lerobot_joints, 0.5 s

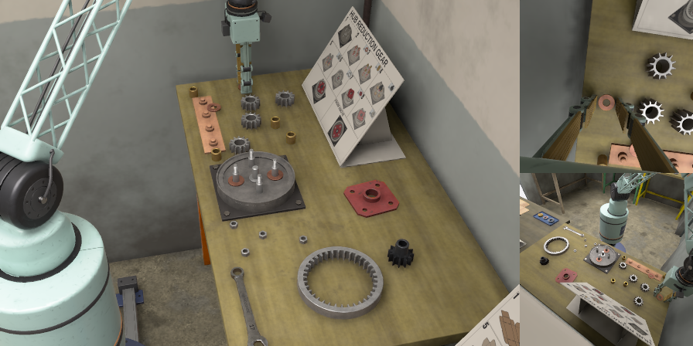R joints 42 47 89 0 44 47, 670 -585 825, 0 0 -100, -100 0 0, 49. Torso joints 30. Camera -1043 -289 1938, 74 -15 -65, -21 -98 -1
{"j1.pos": 42.4, "j2.pos": 47.1, "j3.pos": 88.6, "j4.pos": 0.0, "j5.pos": 44.4, "j6.pos": 47.4, "grip.pos": 28, "t1.pos": 29.5}

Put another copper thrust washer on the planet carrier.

{"j1.pos": 42.4, "j2.pos": 47.1, "j3.pos": 88.6, "j4.pos": 0.0, "j5.pos": 44.3, "j6.pos": 47.4, "grip.pos": 22, "t1.pos": 29.4}
